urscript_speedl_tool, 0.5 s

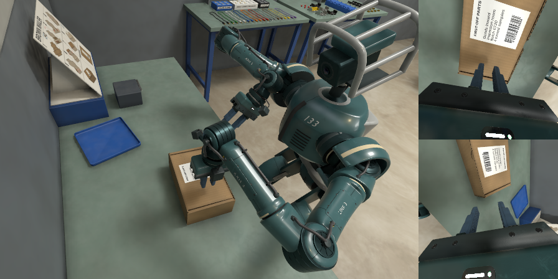R 113 548 618, -60 76 -24, -72 -64 -27, 44. L 46 588 404, -5 100 5, 93 2 36, 20. Base. Camera 717, 6 71 70, 100 -9 0

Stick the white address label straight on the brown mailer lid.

speedl(in_tool([0.000, 0.000, 0.000, 0.00, 0.00, 0.00]), a=5) # right
rq_move(117) # right
speedl(in_tool([0.153, 0.005, 0.080, 0.00, 0.00, 0.00]), a=5) # left
rq_move(208) # left
set_base([0.000, 0.000, 0.000])
